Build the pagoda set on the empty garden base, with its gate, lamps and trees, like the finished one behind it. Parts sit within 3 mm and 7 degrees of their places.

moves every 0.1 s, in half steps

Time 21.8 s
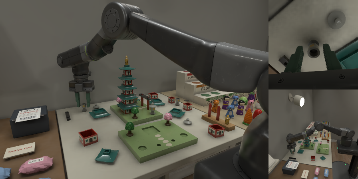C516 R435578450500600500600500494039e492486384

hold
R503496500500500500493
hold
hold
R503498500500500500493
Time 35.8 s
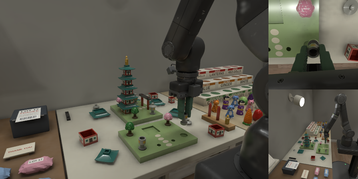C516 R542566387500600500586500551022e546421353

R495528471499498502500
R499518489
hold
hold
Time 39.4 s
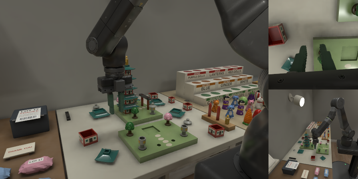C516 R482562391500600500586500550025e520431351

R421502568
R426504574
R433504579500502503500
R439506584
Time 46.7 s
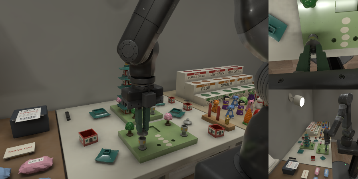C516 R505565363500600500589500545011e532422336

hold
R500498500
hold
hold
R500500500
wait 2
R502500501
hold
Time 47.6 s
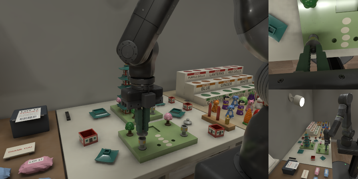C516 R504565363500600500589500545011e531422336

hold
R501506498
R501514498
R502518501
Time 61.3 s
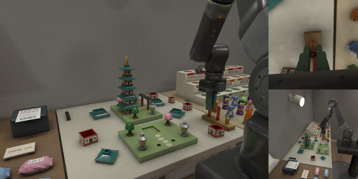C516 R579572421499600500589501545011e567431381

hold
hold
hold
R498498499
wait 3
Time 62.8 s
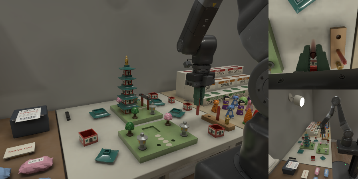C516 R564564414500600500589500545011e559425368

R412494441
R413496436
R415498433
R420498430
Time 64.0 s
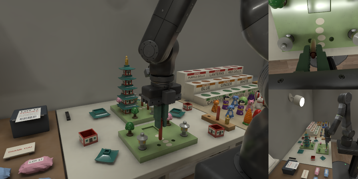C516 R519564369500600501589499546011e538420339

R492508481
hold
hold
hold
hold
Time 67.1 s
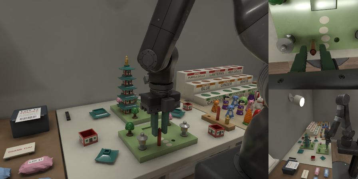C516 R518570367499600500589501546024e533422341

R509454505500500500503
R528462517
R551474532
R571482548
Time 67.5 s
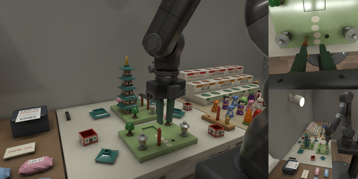C516 R523561370499600500589501546024e545418338

R584486558
R590488561
R590490561
R590492561
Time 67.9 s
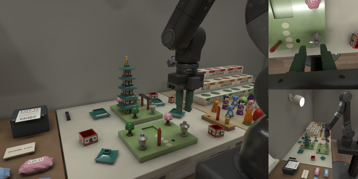C516 R542558383498600500589501546027e554417343

R591494562501500496500
R593496560
R591496559
R590496561
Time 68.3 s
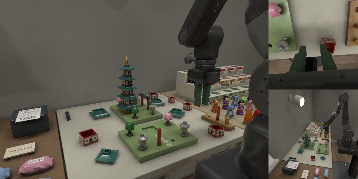C516 R558557394500600500589501545027e561417350

R590498561
R587500558
R579502552
R560508540
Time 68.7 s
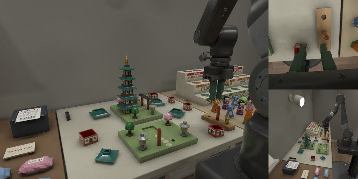C516 R579556408500600500589500545027e568420359

R539510525
R519508512
R505502504
hold
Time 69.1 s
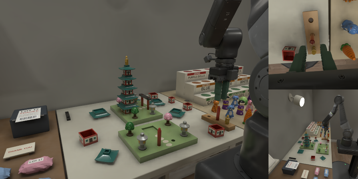C516 R584558412500600500589500546027e570422363

hold
hold
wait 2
R497500498
hold
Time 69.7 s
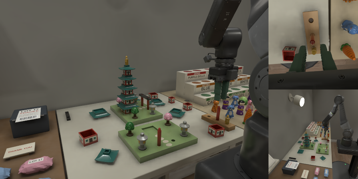C516 R584558412500600500589500545027e570422363

hold
R500498497
hold
R500506497
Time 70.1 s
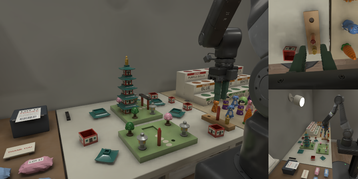C516 R584558411500600500589500546027e570421363

R498520499
R498536499
R500552500
R501554498
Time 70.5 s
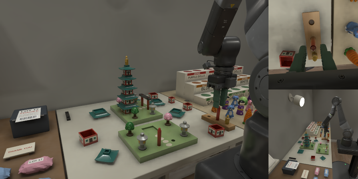C516 R584567412500600500589500546027e570425370

R500544497
R500526497
hold
hold
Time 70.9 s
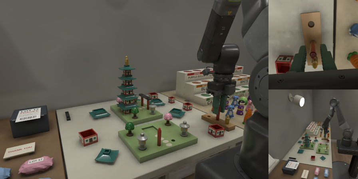C516 R584572411500600500589500546027e569429377

R498498499500500500493
hold
hold
R500500497500500500493
hold
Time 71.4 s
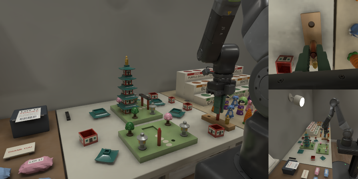C516 R584572411500600500589500546013e569429377

R501498498500500500495
hold
hold
R498500499
R498500499500500500496
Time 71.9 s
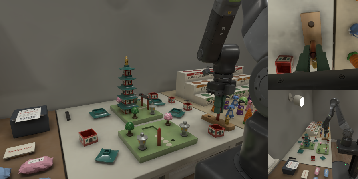C516 R584572411500600500589500546011e569429377

R498498499500500500504
R500498497
hold
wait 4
R498482499
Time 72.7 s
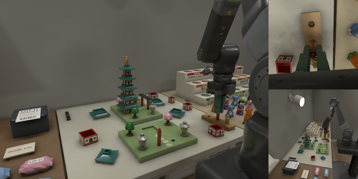C516 R584572411500600500589500546011e569429377

R497466498
R487458487
R472460478
R448458462
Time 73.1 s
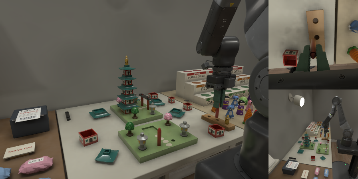C516 R582565410500600500589500546011e568424368

R430460447
R419462438
R414466438
R414468438
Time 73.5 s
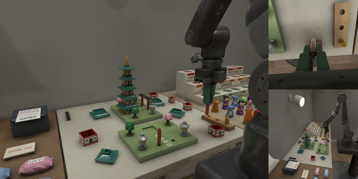C516 R564556398501600500589499545011e562418351

R414472438500500503500
R413478436
R411486435
R411500435
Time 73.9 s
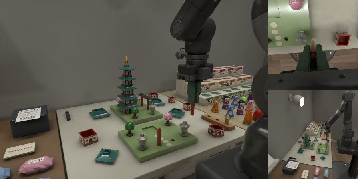C516 R546551384501600501589499545011e560415337

R415514440
R432542451
R450562466498502503500
R474560482
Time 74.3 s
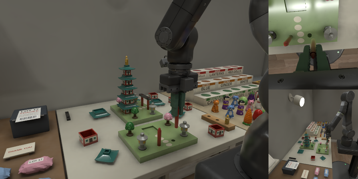C516 R531559374500600500589500545011e549417339

R491546493499500502500
R498524499
R500508500
hold
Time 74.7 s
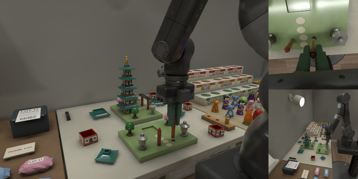C516 R530565373499600500589501545011e542420344

hold
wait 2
R503500502
hold
hold
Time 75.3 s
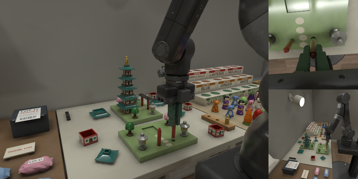C516 R530565373499600500589501545011e542420344

hold
R501508498
R501518498
R501522498
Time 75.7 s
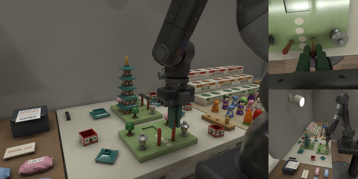C516 R530568373499600500589501545011e540421346

R501520498
R501518498
R500516500
R500510500
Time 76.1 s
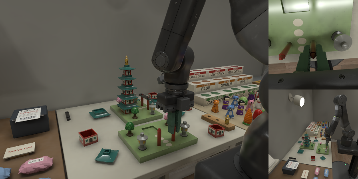C516 R530572373499600500589501545011e535424349

hold
R501500498500500500500
hold
hold
hold
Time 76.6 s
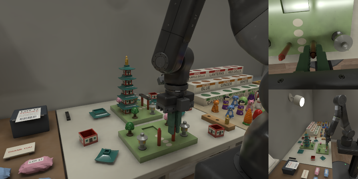C516 R530572373500600500589501545011e534424350

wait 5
R502498501500500500513
hold
hold
R501500498
hold
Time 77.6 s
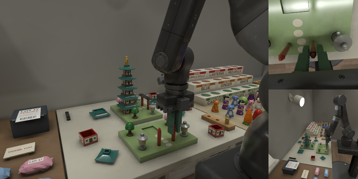C516 R530572373500600500589501545024e534424350

hold
R500494500
R500480500
R500464500
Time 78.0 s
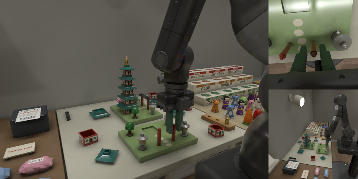C516 R530570373500600500589500545024e536423348

R500456500
R491458505500500500506
R467472520
R442488531
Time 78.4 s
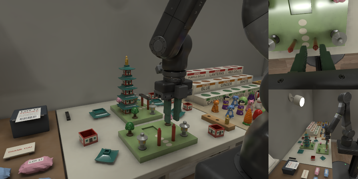C516 R527562375500600500589501545024e544419342

R421498542
R410502549
R408506552
R408508552
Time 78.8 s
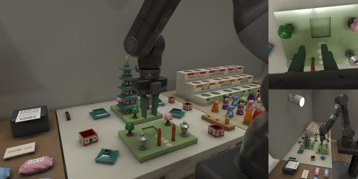C516 R509562385500600499589500545030e534423347

R406508551
R406508551
R408508549502502501500
R409508551
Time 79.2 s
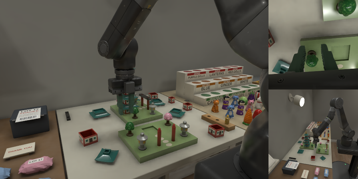C516 R488565396500600500590500545030e522431354

R409508551
R408510552500500500500
R409510551
R409510551
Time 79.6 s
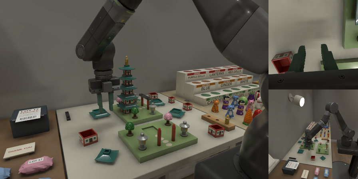C516 R471567406501600500590500544030e511441360

R408510549
R408510549
R409510551
R409512551
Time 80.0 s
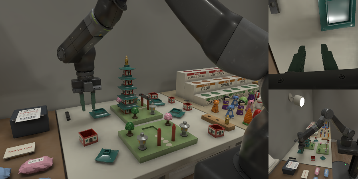C516 R448569418501600499590499544030e500455366

R409514551502502501500
R411514552
R416512548
R425514543
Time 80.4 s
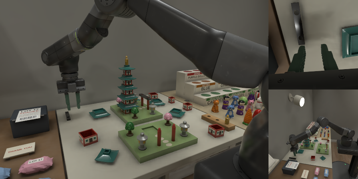C516 R428573429501600500590499544030e489474372

R445514531
R468512518
R487502507
hold
